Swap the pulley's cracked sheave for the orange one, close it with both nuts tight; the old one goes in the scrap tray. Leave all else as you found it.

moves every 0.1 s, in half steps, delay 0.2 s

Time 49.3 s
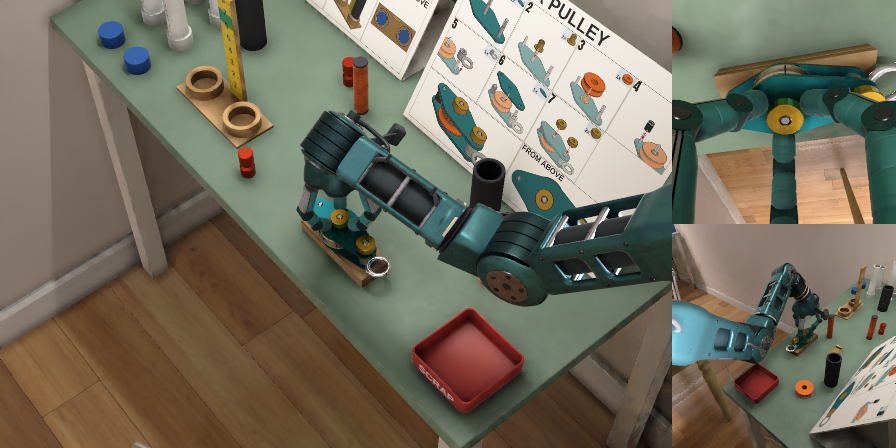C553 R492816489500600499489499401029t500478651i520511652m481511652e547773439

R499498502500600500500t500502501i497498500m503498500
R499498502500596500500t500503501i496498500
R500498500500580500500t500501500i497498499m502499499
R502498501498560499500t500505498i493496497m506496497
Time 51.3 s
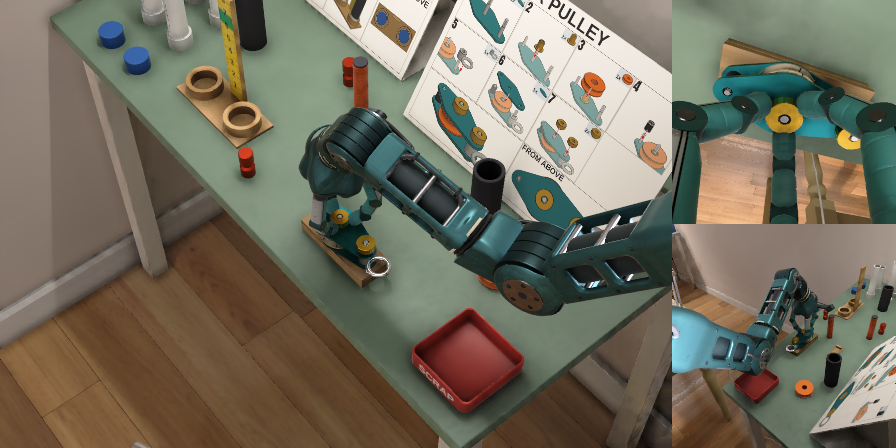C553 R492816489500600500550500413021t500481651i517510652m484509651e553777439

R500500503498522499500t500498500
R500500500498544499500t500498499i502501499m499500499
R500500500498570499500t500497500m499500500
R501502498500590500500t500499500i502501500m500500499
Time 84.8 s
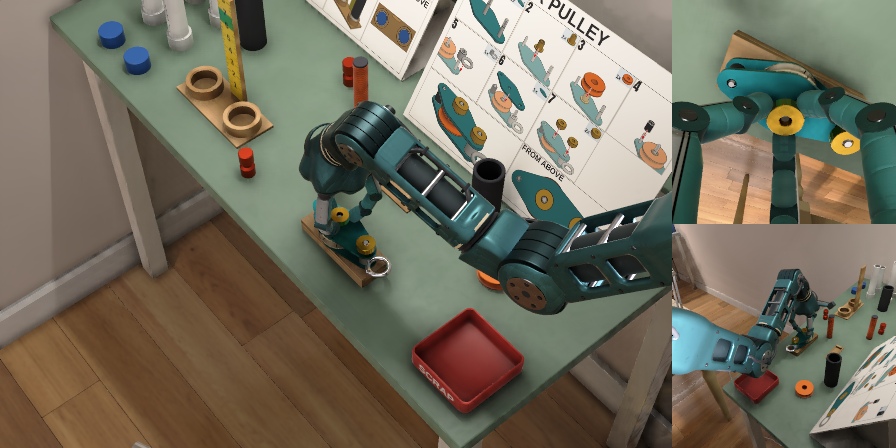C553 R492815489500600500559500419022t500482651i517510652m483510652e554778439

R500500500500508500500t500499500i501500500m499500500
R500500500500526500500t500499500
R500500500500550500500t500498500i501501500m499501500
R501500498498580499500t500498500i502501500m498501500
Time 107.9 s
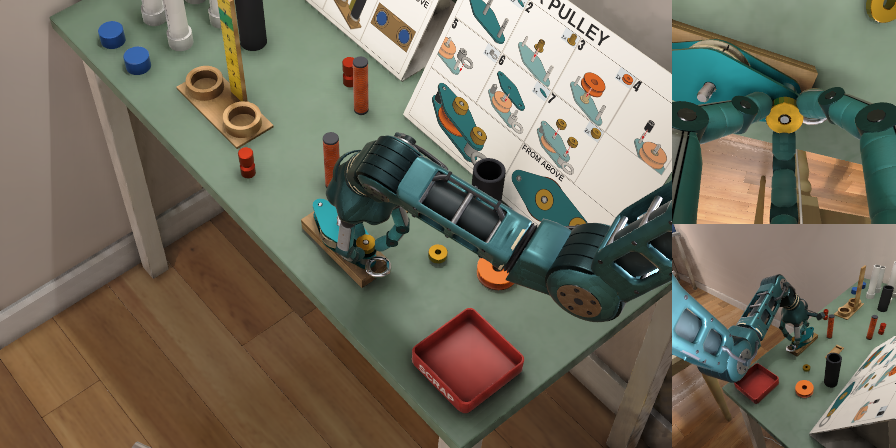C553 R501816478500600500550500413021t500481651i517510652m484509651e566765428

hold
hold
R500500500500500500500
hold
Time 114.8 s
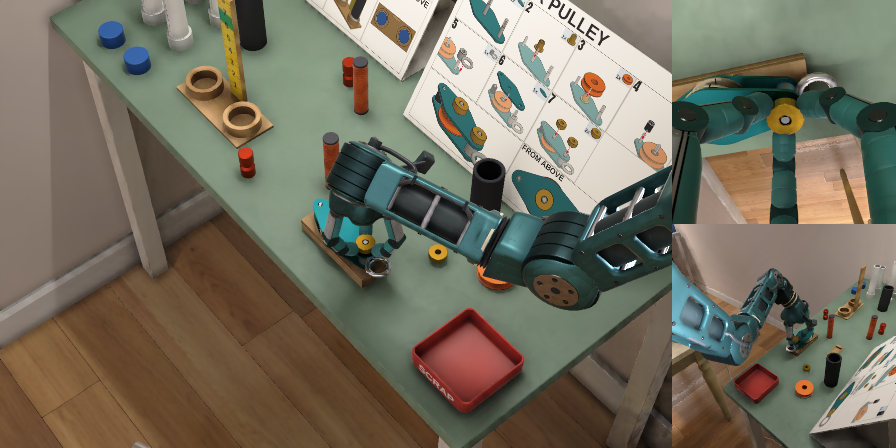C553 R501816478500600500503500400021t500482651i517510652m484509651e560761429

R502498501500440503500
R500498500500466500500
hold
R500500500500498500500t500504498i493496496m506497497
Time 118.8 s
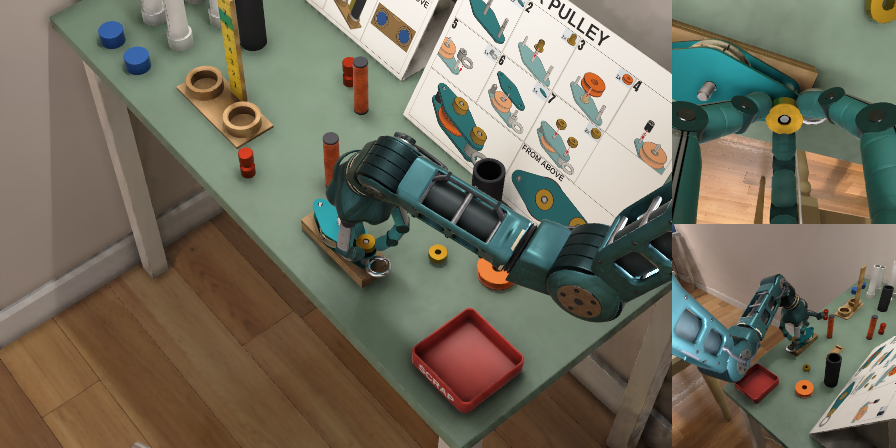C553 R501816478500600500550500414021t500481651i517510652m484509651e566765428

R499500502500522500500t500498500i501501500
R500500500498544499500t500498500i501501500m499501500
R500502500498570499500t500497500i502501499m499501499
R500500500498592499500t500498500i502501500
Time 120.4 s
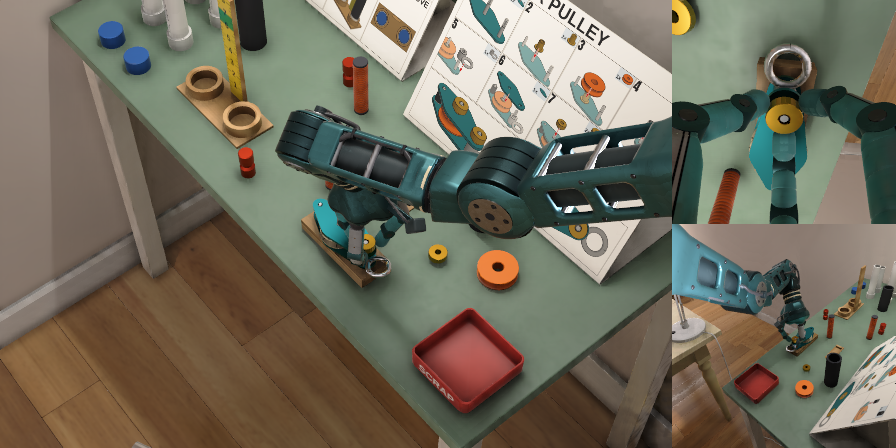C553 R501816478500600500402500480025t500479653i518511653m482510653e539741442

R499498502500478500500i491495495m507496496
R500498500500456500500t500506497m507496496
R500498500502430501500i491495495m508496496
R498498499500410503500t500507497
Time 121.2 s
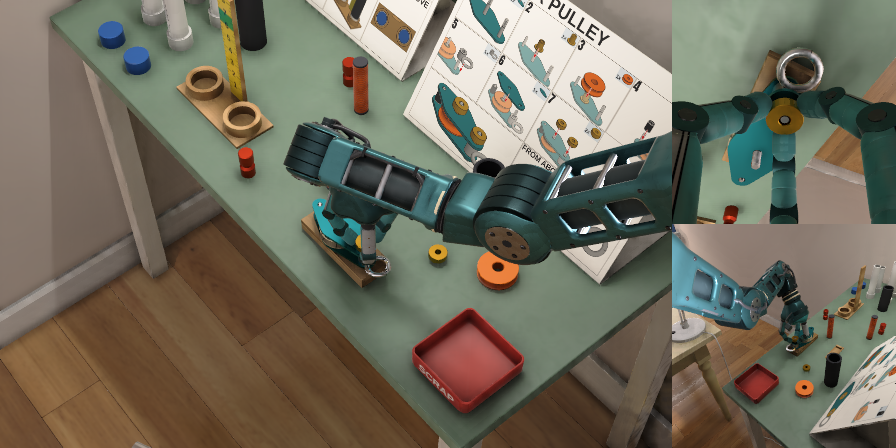C553 R501816478500600499424499435022t500481652i517510652m484509651e546750436

R500498500502398501500
R500500500502398501500
R500500500500398500500
R502500501500402500500
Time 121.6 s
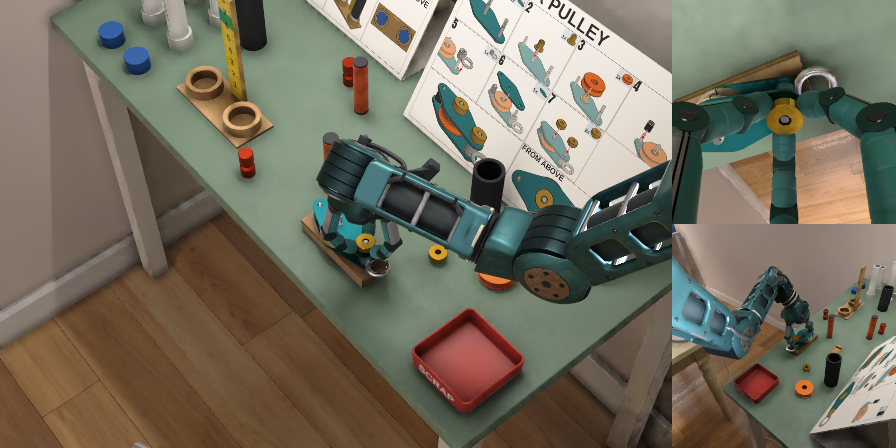C553 R501816478500600499486499401021t500482652i517510652m484509651e557760430

R502498501502418501500
R502498501502440501500
R502498501502468501500
R500498503499488502500
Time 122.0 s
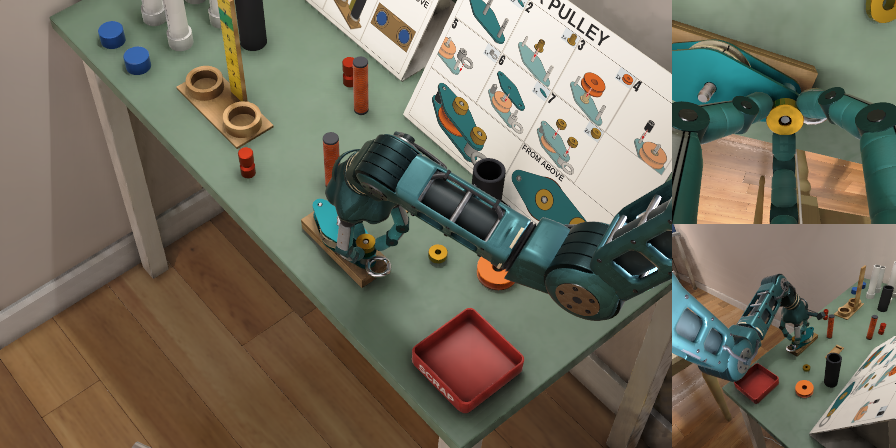C553 R501816478501600500551500414021t500482651i517510652m484509651e566764428

hold
R500498500500500500500
hold
hold
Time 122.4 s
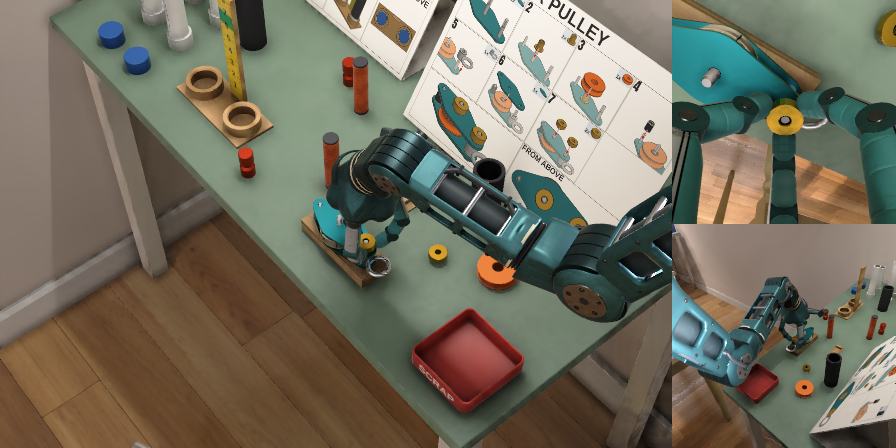C553 R501816478500600500563500422021t500482651i517510652m484509651e567765429

R500500500500502500500t500506498i490495496m509495496
R500500500500508500500t500502500i497498499m503498499
R500500500500524500500t500499500i501500500m499500500
R502500501498544499500m499501500
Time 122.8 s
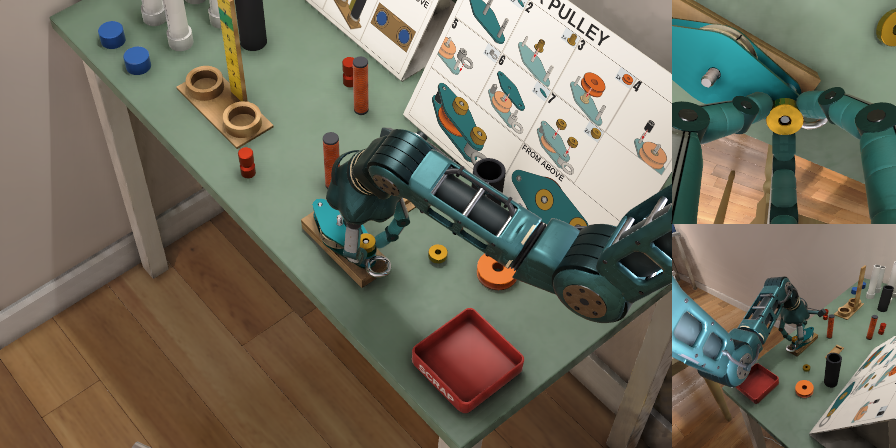C553 R501816478500600500562500422021t500482652i517510652m484509651e567765428

R502500501498568499500t500498499i501501499m499501499
R500500500500590500500t500498500i502501500m498501500
R498500499501600498500t500497500i503502500
R497498500501602498500t500498500i502501500m499501500
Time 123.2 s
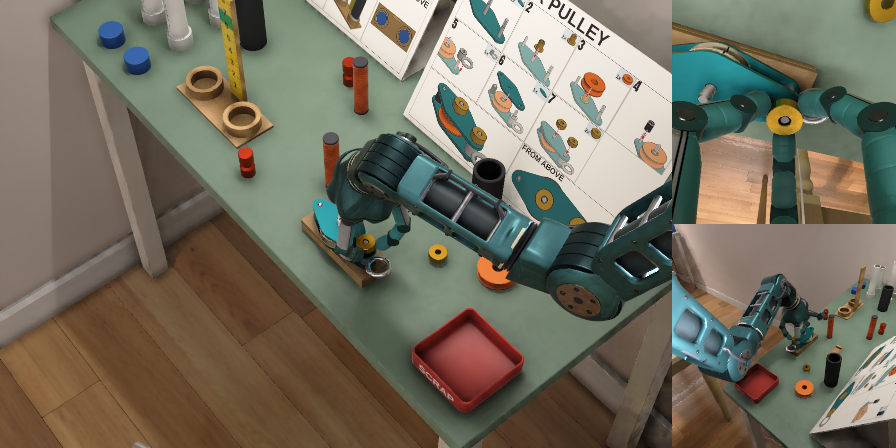C553 R501815478500600499537499407026t500480652i518511652m481511652e564764429

R499498502500602500500t500498500i502501500m499501500
R500500500500602500500t500498500m498501500
R500500500500602500500
R499500502498602499500t500501501i498499501m501499501
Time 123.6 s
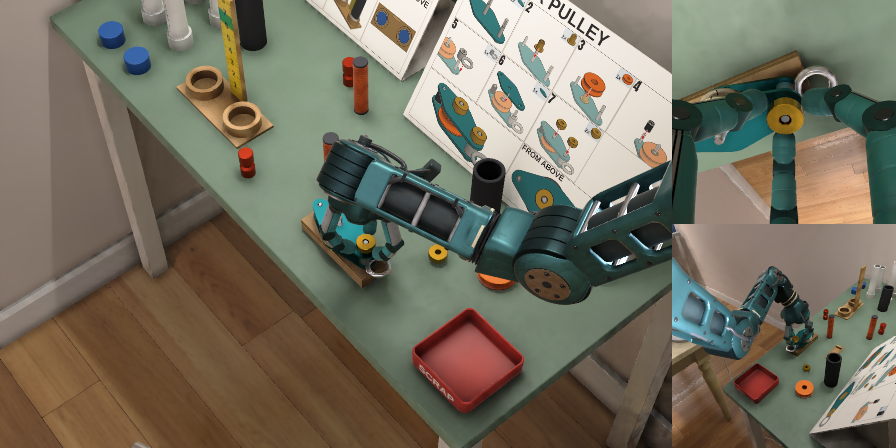C553 R501815478499600500467500406030t500477652i521512652m480511652e554758431

R499500502498602499500t500503501i496498501m503498501
R499498502498598499500t500504500i496498500
R502498501501582498500t500501499i498499499m502499499
R502498501500560500500t500505498i493496497m506496497
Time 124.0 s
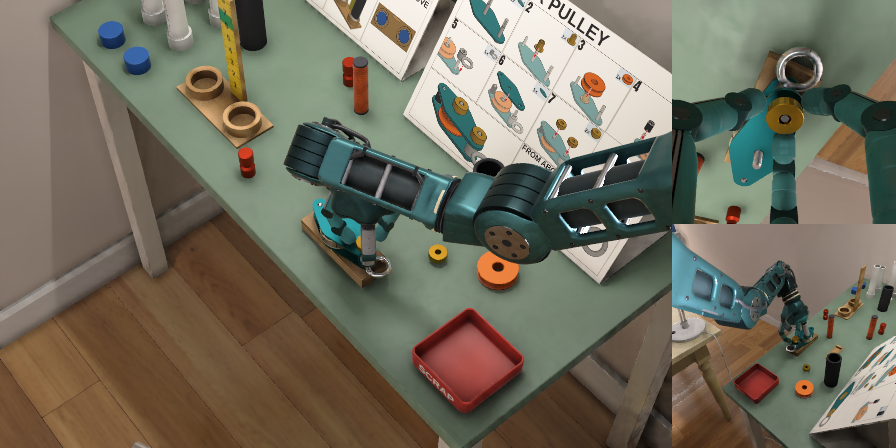C553 R501816478499600500413499452030t500477653i520512653m480512653e543747439

R500498500500532500500t500509497i488493495m511494495
R500498500500506500500t500509497i488493494m511494495
R500498500500478500500t500506497i490494495m508495496
R499498502500456500500
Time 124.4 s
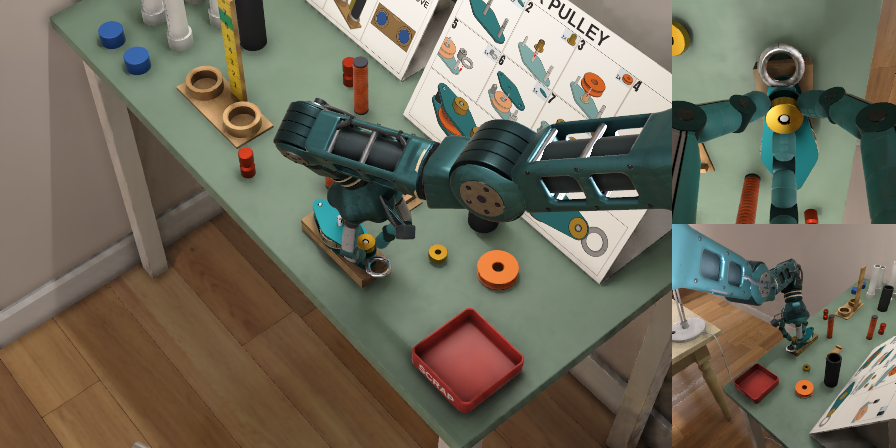C553 R501816478500600500400500494022t500480652i517510652m484509651e538738445

R499500502500430500500
R500500500500410500500t500506498
R500498500500400500500
R500500500500398500500t500507498i489494495m509495496
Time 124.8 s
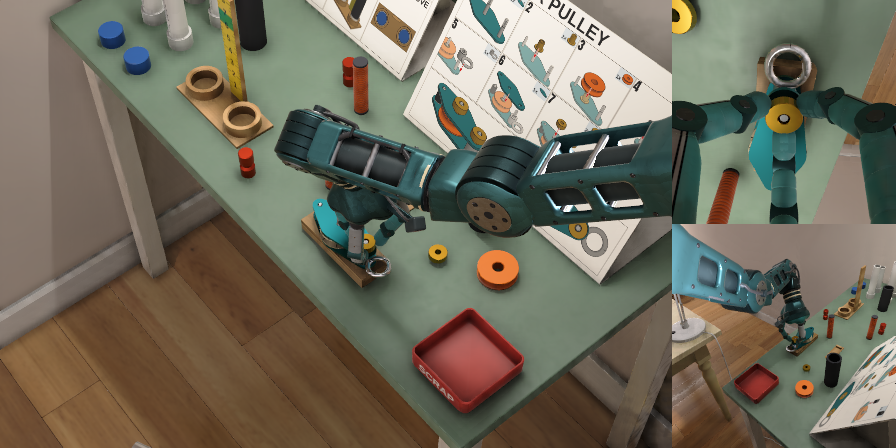C553 R501816478500600500406500466022t500480651i517510652m484509651e541744441

R500500500502398501500t500508497i488493494m510494495
R500500500502398501500t500509496i487492493m511494494
R502500501500396500500
R502500501500398500500
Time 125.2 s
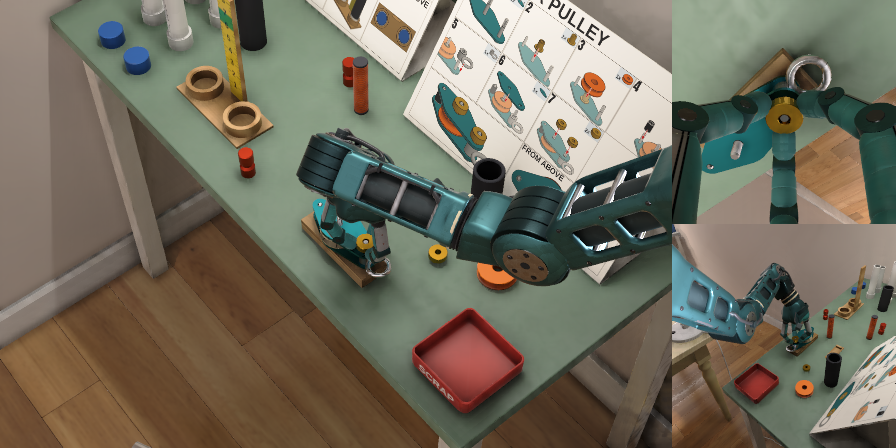C553 R501815478500600499451500413022t500481652i517510652m484509651e551755433

R502500501500398500500
R502500501500402503500
R500498503500418503500
R500498503502440501500t500506497i490494495m509495496
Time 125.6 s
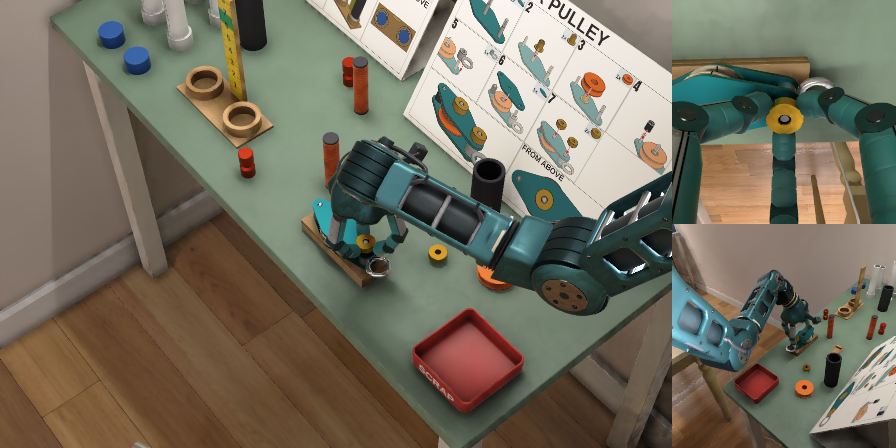C553 R501816478501600500522499402021t500481651i517510652m484509651e562763429

R499500502500470500500t500502499i497498499m503498499
R499500502499496502500t500499500i501500500m499500500
R500500503499522502500t500499500i501501500
R502500501498544499500t500498500i501501500m499501500
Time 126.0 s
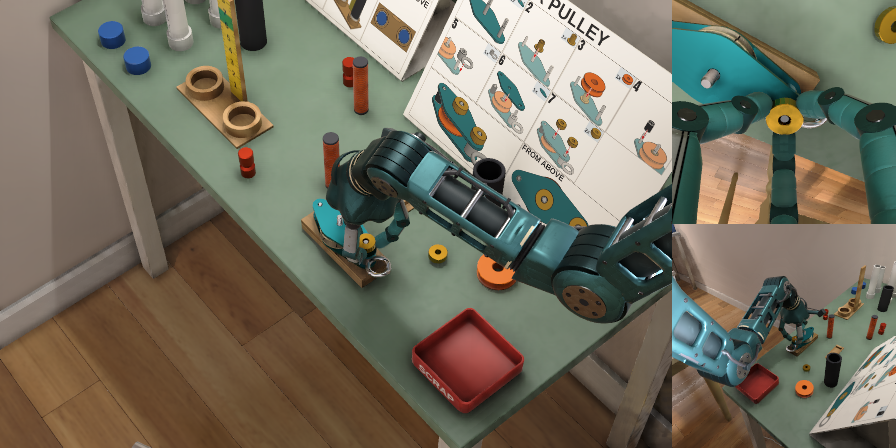C553 R501815478500600501561500421022t500481651i517510652m484510652e567765428

R500502500498570499500t500497500i502501499m499501499
R498502499498590499500t500497500i502501500m499501499
R498502499500600500500
R500498500501602498500i502501500m499501500
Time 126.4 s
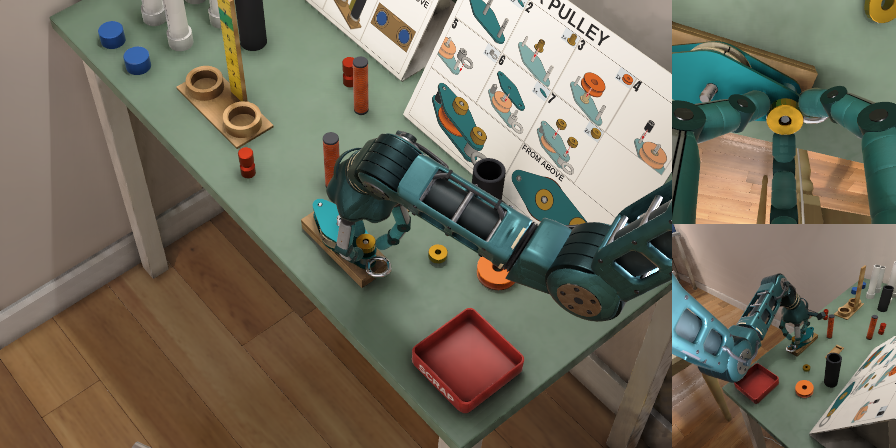C553 R501815478500600500537500407027t500479651i519511652m481511652e564764429

R500498500501602498500t500499501m498501501
R500500500500602500500t500498501
R500500500498602499500
R499500502498602499500t500502500i498499500m501499500
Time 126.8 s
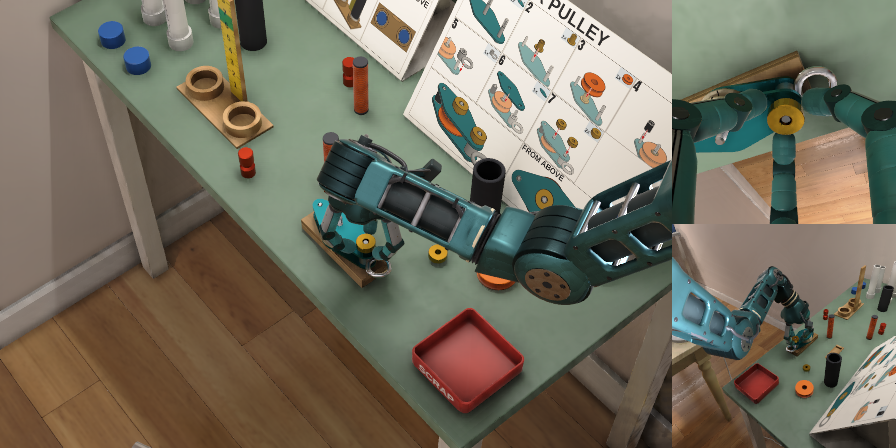C553 R501815478500600500467500406031t500477652i521512652m480512651e554758431

R497498500500602500500t500505500i496498500m504498500
R500498500500600500500
R502498501500582500500t500504500i496498500m503498500
R502498501498560499500t500502499i497498499m502499499
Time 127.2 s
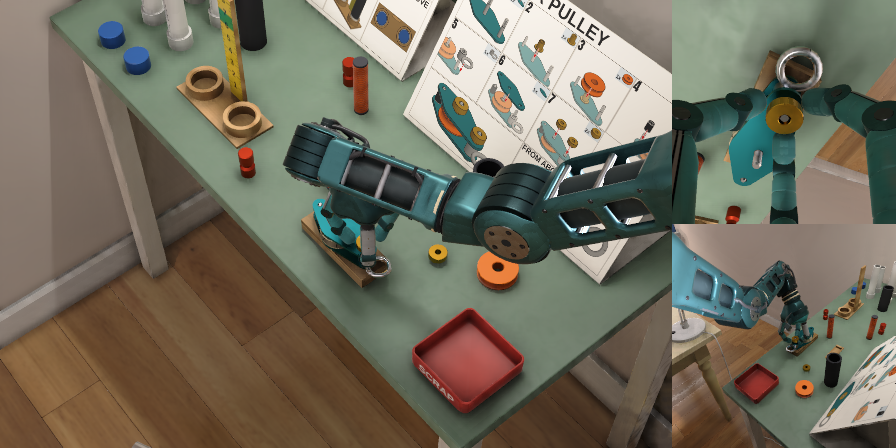C553 R501816478500600500412500452029t500478652i520511652m480512652e543747438

R500498500498530499500t500506497i492495496m507496496
R499498502500506500500
R499500502500478500500
R499500502500456500500
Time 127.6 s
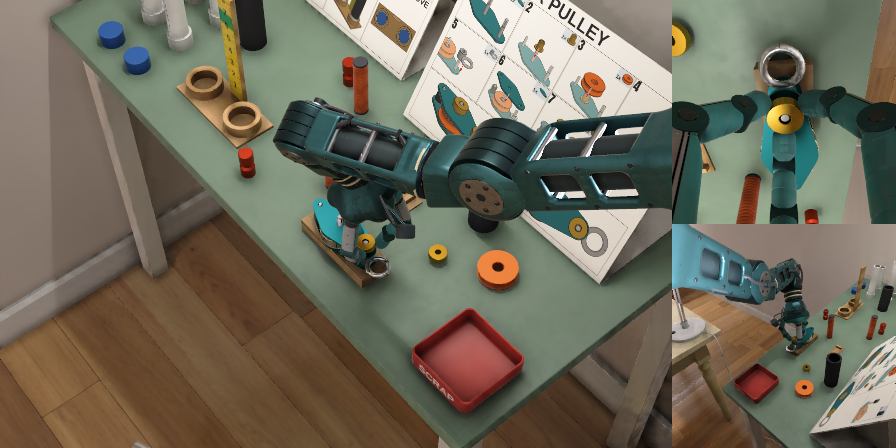C553 R501815478500600500400500494023t500481652i518510652m483510652e538738445

R499500502499430502500
R500498500500410503500
R500498500502400501500i492496496
R500500500503398500500t500506497i491495495m507496497
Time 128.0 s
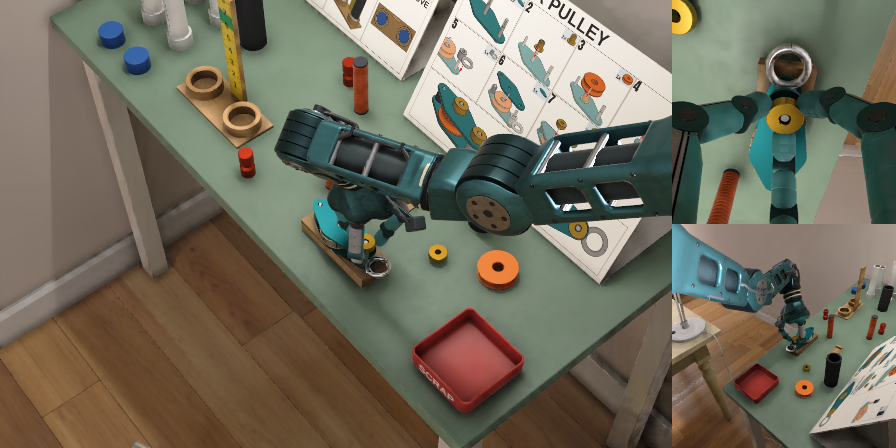C553 R501815478500600499406500467022t500481652i517510652m484509651e541743441

R500500500501398498500t500507497i490494495m508495496
R500500500500398500500t500508497i488493494m510495496
R500500500500398500500m510495495
R500500500502398501500
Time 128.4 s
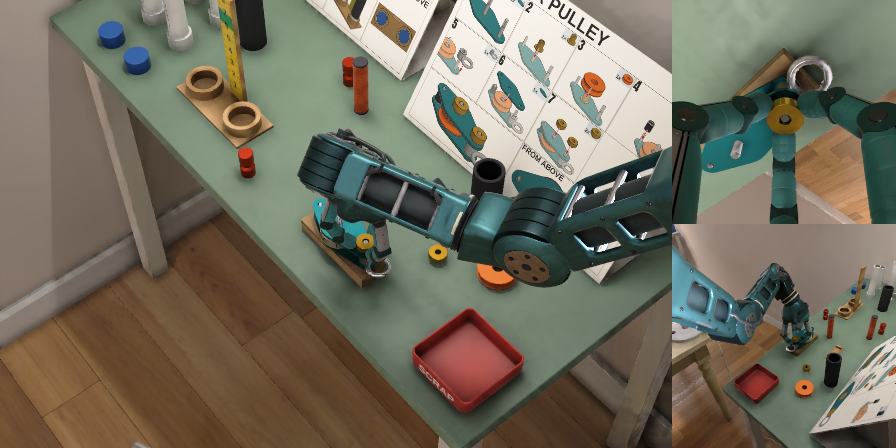C553 R501815478500600500451500413022t500481651i517510651m484509651e551756433

R500500500502398501500
R502500501499402502500
R502498501499418502500
R502498501502440501500
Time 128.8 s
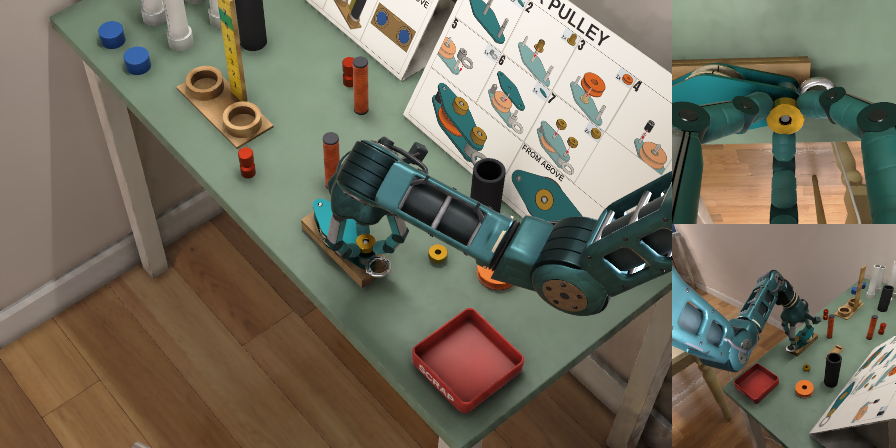C553 R501815478500600500521500402021t500482652i517510651m484509651e562763429

R502500501502466501500
Rt500504498i493496496m506497497
Ri492496496m507497497
Rt500505497i490495495m508496496
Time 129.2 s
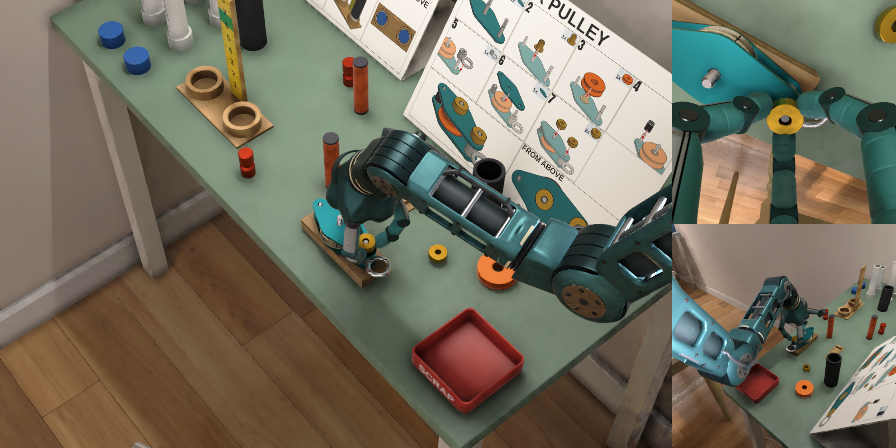C553 R501815478500600500562501421021t500482652i517510651m484509651e567765428

Rt500503498i494497497m505498498
R500500500498502499500t500501499i498499499m502499499
R500500500498508499500t500500501i501500500m499500500
R500500500500524500500t500499500i501501500m499501500
R500500500500542500500t500498500i502501500m498501500
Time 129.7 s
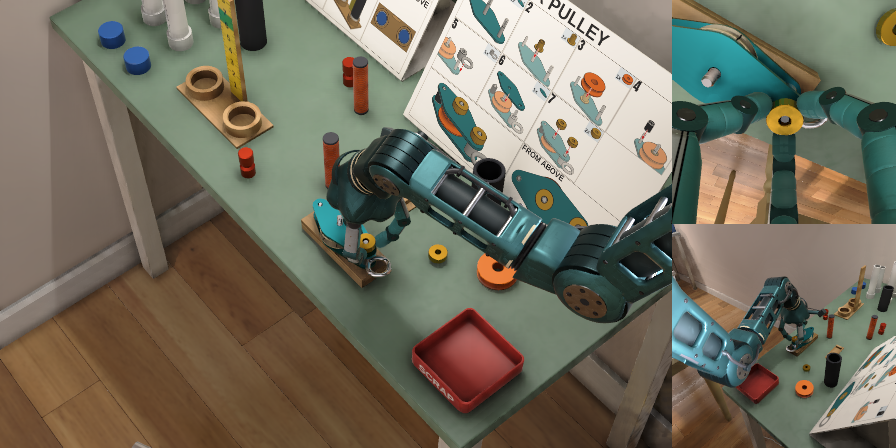C553 R501815478500600500562500422023t500481651i517510651m483510651e567765429

R500500500500568500500t500497500i502501500m498501500
R500500500501590498500
R500500500501600498500t500498500
R497498500500602500500t500498500i501501500
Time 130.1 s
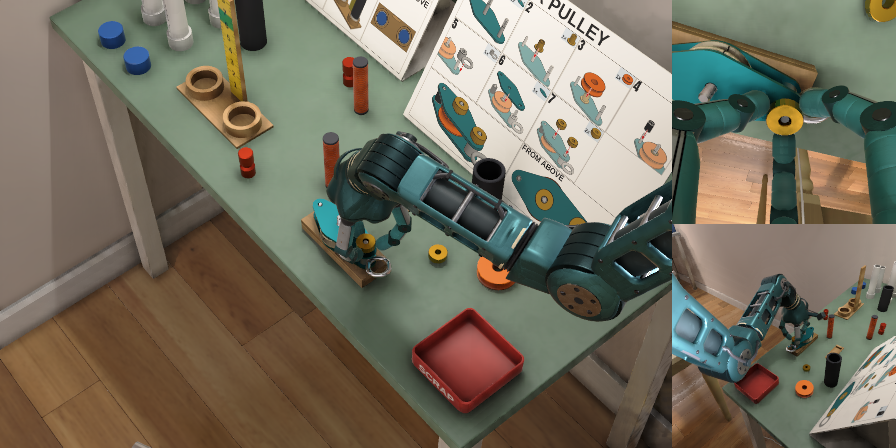C553 R501815478500600499537500407028t500479652i519511652m481511651e565764429

R499498502500602500500i501501501m499501501
R499498502500602500500t500498501
R500500500498602499500i501501501m498501501
R498500499498602499500t500502500i498499500m502499500
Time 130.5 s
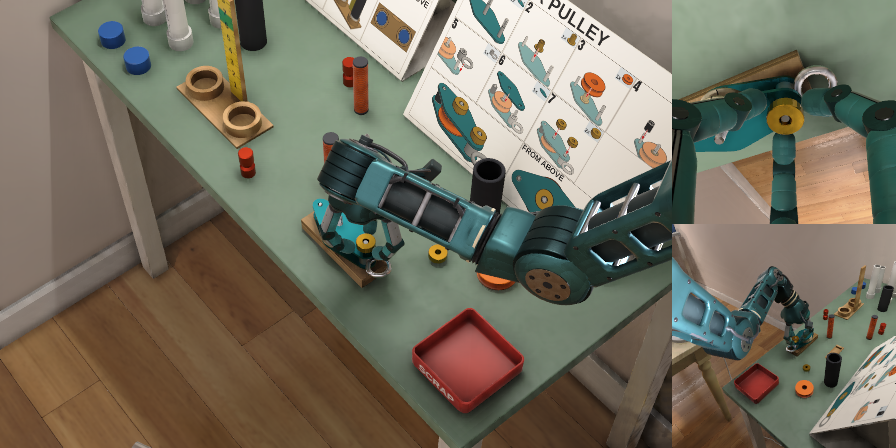C553 R501815478499600500467500406031t500476652i521512652m480512652e554758431

R499500502498602499500t500505500i495497500m504498500
R499498502501598498500t500505500
R502498501501582498500t500501500i499499500m501499500
R502498501500560500500t500504498i494497497m505497498
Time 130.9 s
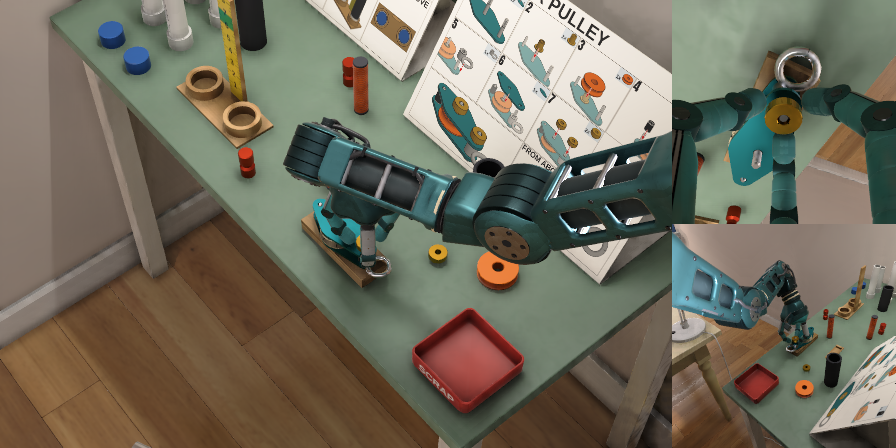C553 R501816478499600500412499452029t500477652i520511653m480511652e543747439

R502498501499532502500t500508496i490494494m510494495
R499498502499506502500t500508496i489493494
R499500502500478500500t500505498i491495496m507496497
R500500500500456500500
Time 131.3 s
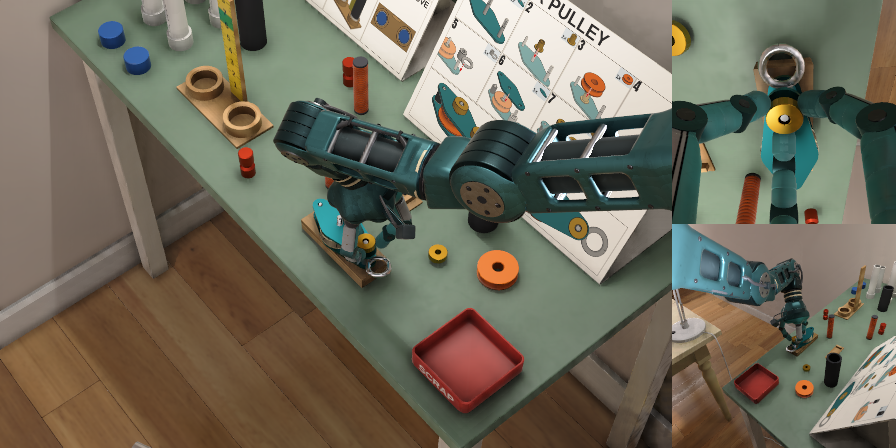C553 R501815478500600500400500494023t500480652i517510652m483510652e538739444

R500498500500430500500
R500500500500410500500
R500500500500400500500t500506498m507496496
R500500500500398500500t500507497i490494494m509495495
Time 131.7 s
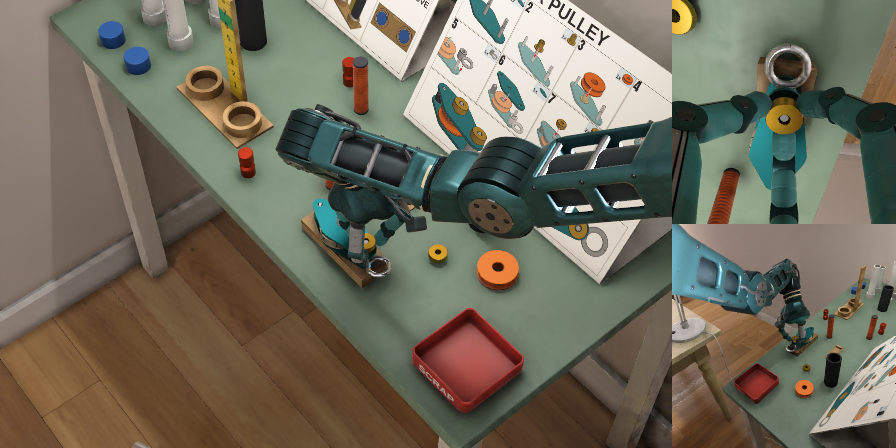C553 R501815478500600500406500467022t500481651i517510652m484509652e541744441

R500498500502398501500t500508497i488493494m510494495
R500498500502398501500t500508496i487493493m511494494
R500500500502398501500
R500500500500398500500
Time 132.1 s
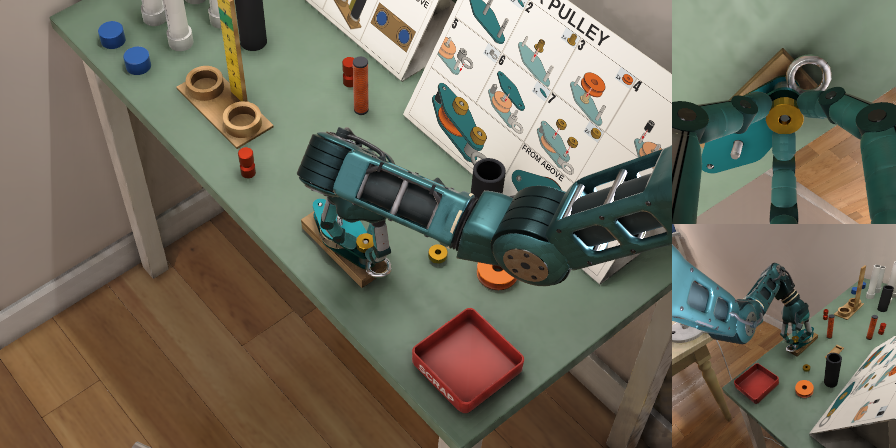C553 R501815478500600499451499413022t500481651i517510652m484509651e551756433

R502500501500398500500
R502498501502402501500
R502498501502418501500
R500498503502440501500t500506498i491494496m508496496
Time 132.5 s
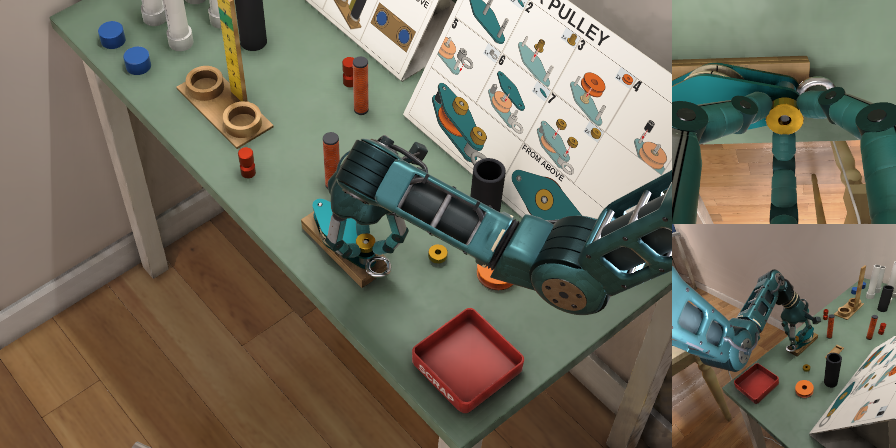C553 R501815478501600499521499402021t500481651i517510652m484509651e562763429

R500500503500468500500t500502499i497498499m503498499
R500500503499494502500t500499500i501500500m499500500
R500500500500522500500t500498500i501501500
R500500500500544500500t500498500i501501500m499501500
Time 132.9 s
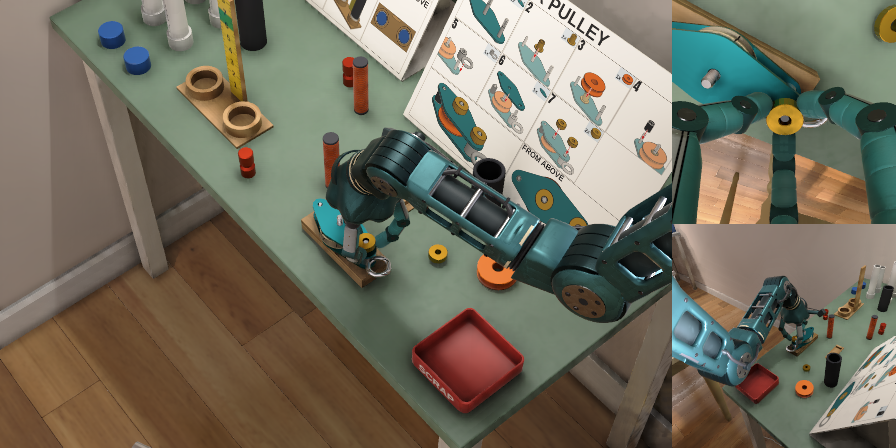C553 R501815478500600500561500421022t500481651i517510652m483510651e567765428

R500500500498570499500t500498500i502501500
R500500500498590499500m499501500
R500500500500600500500m499500499
R500500500501602498500
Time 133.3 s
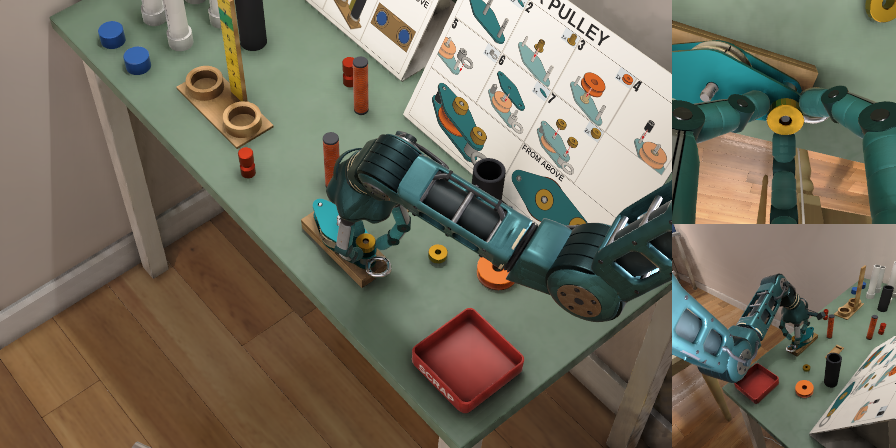C553 R501815478500600500537500407027t500479651i519511652m481511652e564764428

R500500500501602498500t500498500i501501500m498501500
R498500499500604500500t500498501m498501501
R500500500500602500500t500498501m498501501
R499498502498602499500t500501501i498499500m500500501
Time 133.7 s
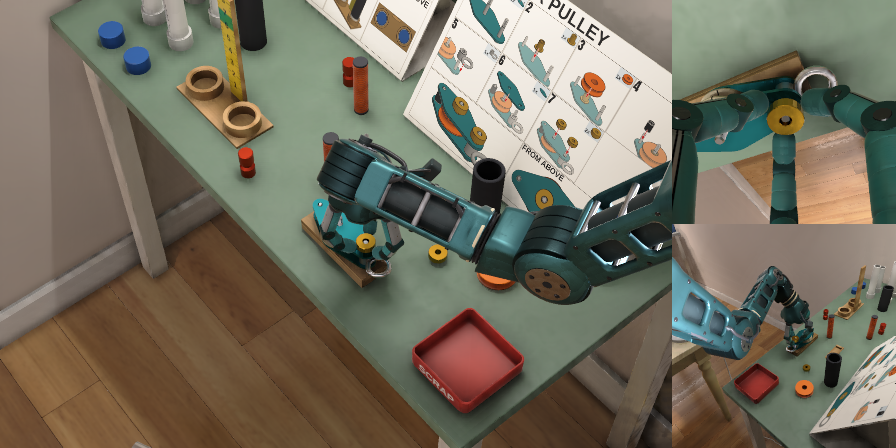C553 R501815478500600500467500406029t500478651i520512652m480511651e554758431

R499498502498602499500t500504500i496498500m503498500
R499498502500598500500t500505500m504498500
R502500501500582500500i497498500m504498500
R502498501498560499500t500503498i496498498m503498498
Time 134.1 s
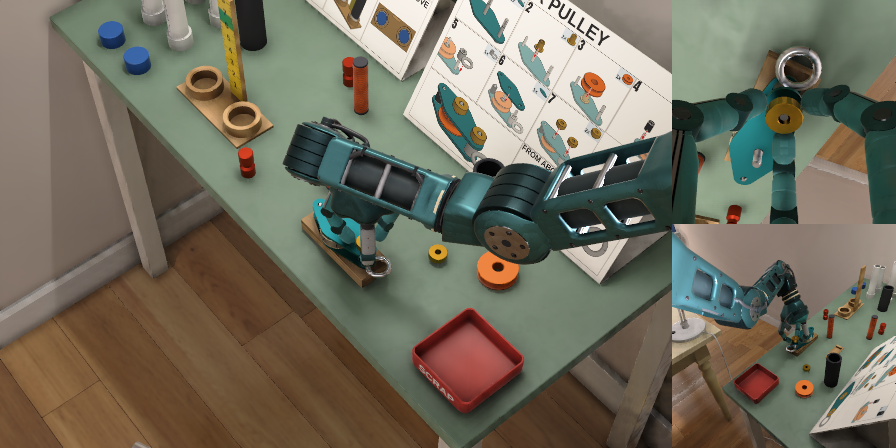C553 R501815478500600500412500452029t500478652i519511652m480512652e543747439

R500498500498530499500t500506497i491495495m507496496
R499498502500506500500i491495495m508496496
R499500502500478500500
R499498502500456500500
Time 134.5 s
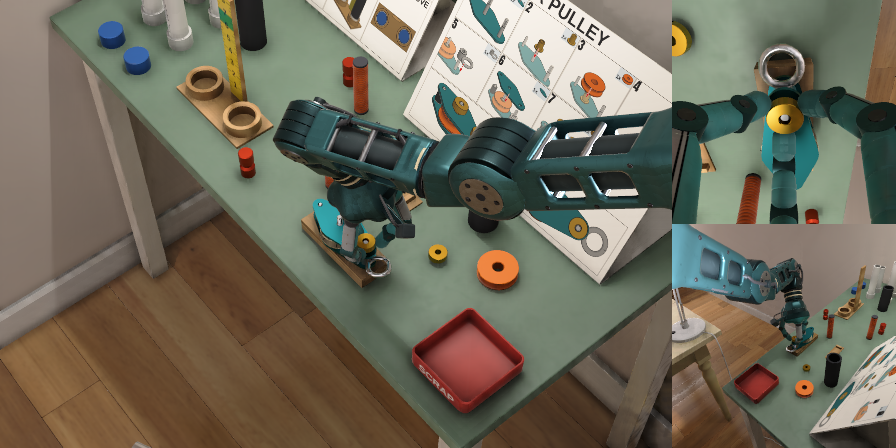C553 R501815478500600500400500494023t500481652i518510652m483510651e537738445

R499498502499430502500m506497497
R500500500500410503500
R500500500502400501500
R500500500502398501500t500506498i490494496m507496497
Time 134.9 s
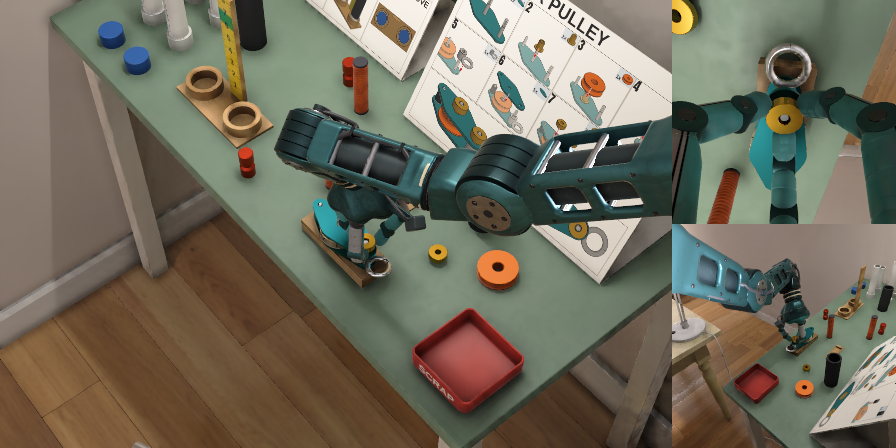C553 R501815478500600499406500467022t500481652i517510652m484509651e541743441

R500500500500398500500t500507497i489494495m509495496
R500500500500398500500t500508496i488493493m510495495
R500500500502398501500
R500500500502398501500
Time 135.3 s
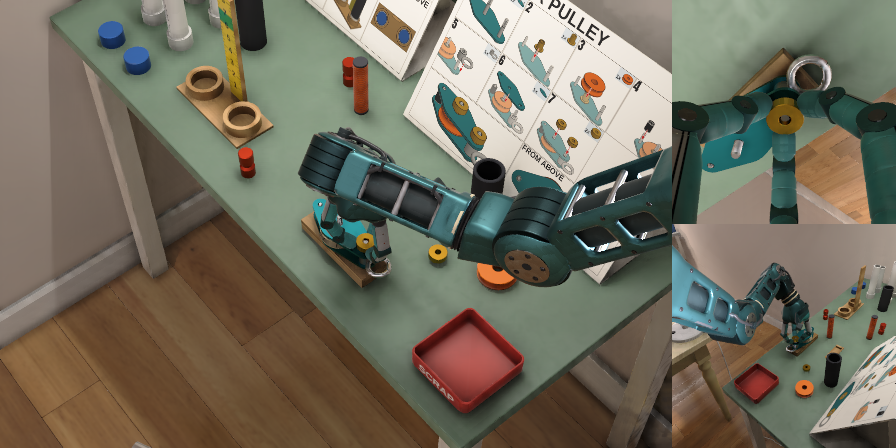C553 R501815478500600499451499413022t500481651i517510652m484509651e551756433

R500498500502398501500t500507497i488493494
R502498501500402500500m510495495
R502500501502418501500
R500500503502440501500
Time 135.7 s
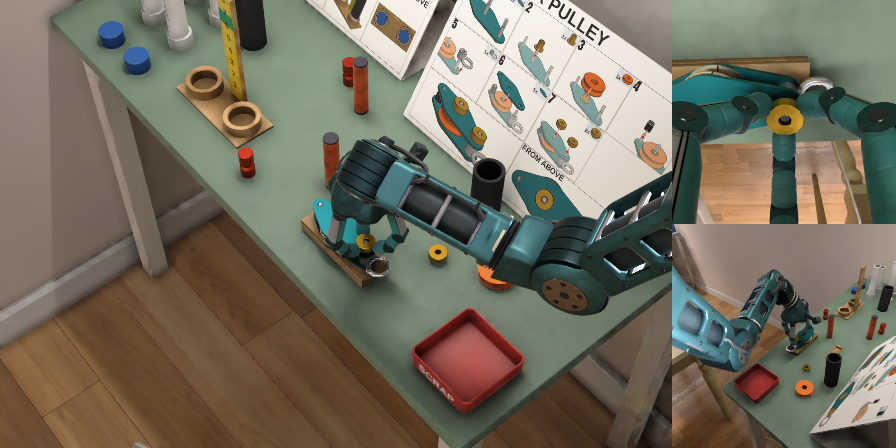C553 R501815478500600500521500402021t500481651i517510651m484509651e562763429

R502500501500466500500
hold
hold
Rt500506498i489494495m509496496
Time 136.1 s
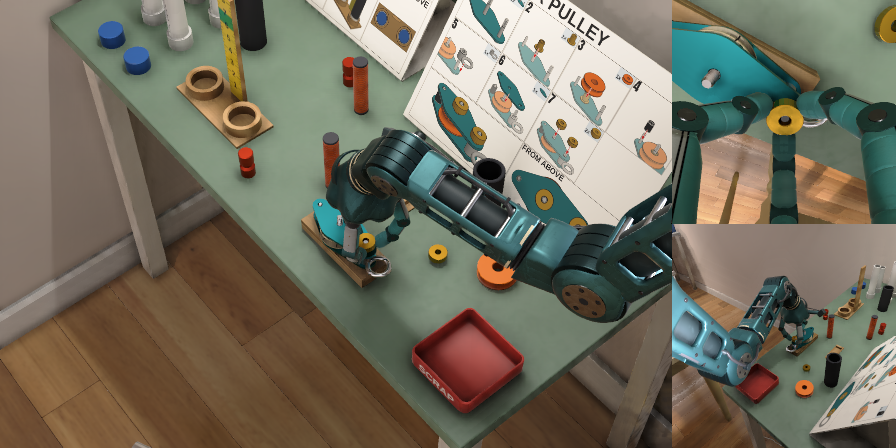C553 R501815478500600500562500421021t500482651i517510651m484509651e567765429

Rt500505498i491495496m507496497
R500500500500502500500t500502499i497498499m503499499
R500500500500508500500t500499500i501500500m499500500
R500500500500524500500i501501500
R500500500500544500500t500498500i501501500m499501500
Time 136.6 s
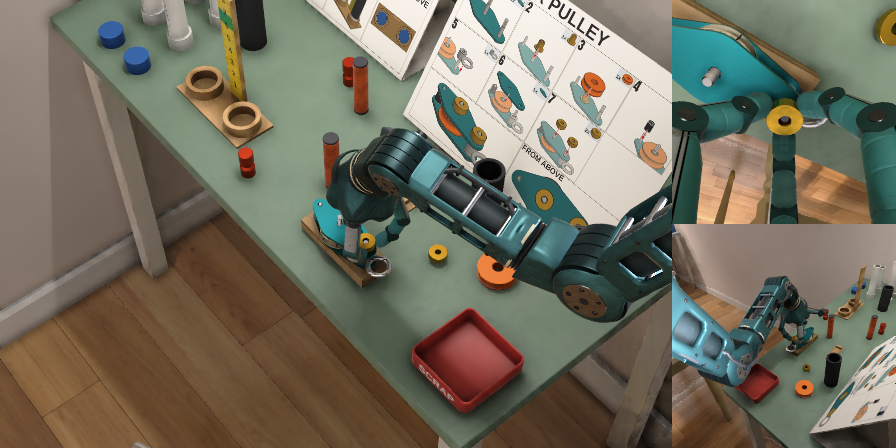C553 R501815478500600500562500422022t500481651i517510652m483510651e567765429

R500500500498568499500t500498500i501501500m499501500
R500500500498590499500i501501499
R500500500500600500500
R499500502501602498500t500498500i502501500m499501500
